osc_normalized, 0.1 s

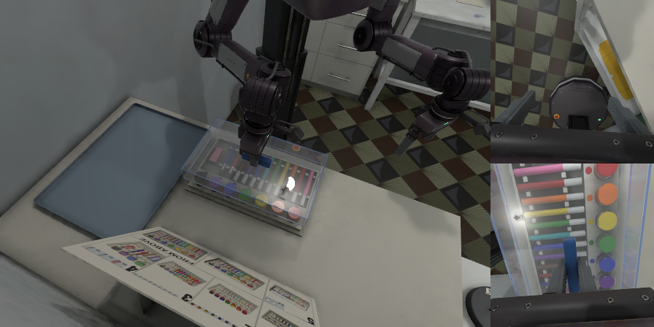R 272 -342 116, 0 0 -100, 60 -80 0, 16. L 433 95 98, 0 0 -100, 0 -100 0, 110. Base. Camera 606 -577 670, -49 30 -82, 49 87 2

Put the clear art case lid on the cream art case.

[-0.004, 0.000, -0.017, 0.000, -0.008, 0.000, 1.00, 0.000, 0.000, 0.000, 0.000, 0.000, 0.000, -1.00, 0.000, 0.000, 0.000]
